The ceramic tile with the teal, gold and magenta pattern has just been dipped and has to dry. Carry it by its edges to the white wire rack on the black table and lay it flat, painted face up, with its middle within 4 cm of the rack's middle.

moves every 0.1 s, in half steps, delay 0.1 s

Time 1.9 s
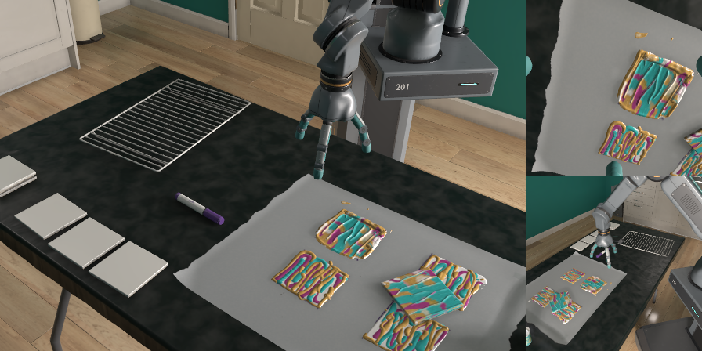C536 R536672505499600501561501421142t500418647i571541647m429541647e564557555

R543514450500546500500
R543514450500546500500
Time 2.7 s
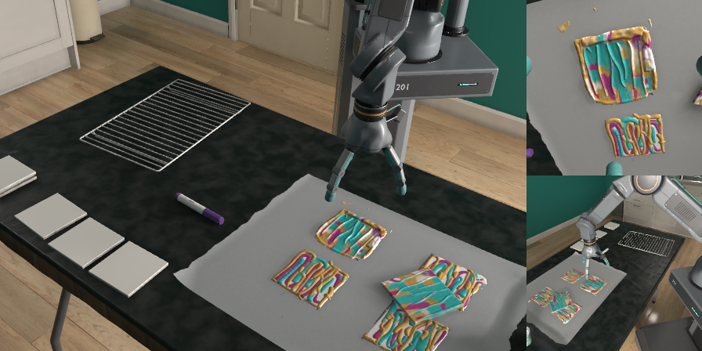C536 R551678488500600503509503400142t500418647i571541647m429541647e572567543

R543514450500546500500
R541516450498546500500
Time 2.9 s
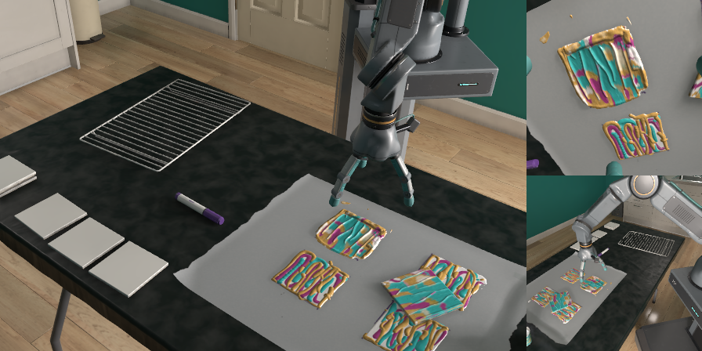C536 R554679483500600503496503400142t500418647i571541647m429541647e574569541

R541516450498546500500
R541518450500546500500
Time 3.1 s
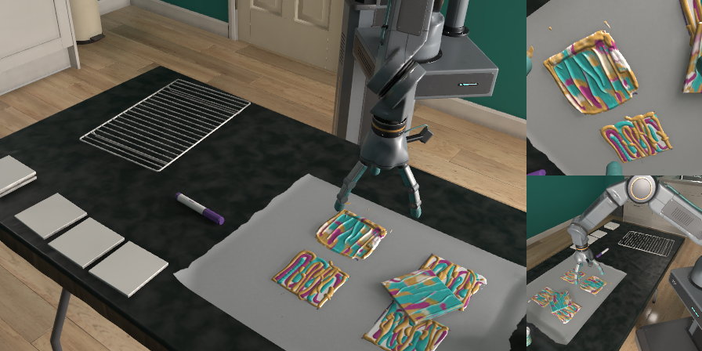C536 R558680479500600503482503402142t500418647i571541647m429541647e576573538

R544518452500548500500
R544518452500548500500
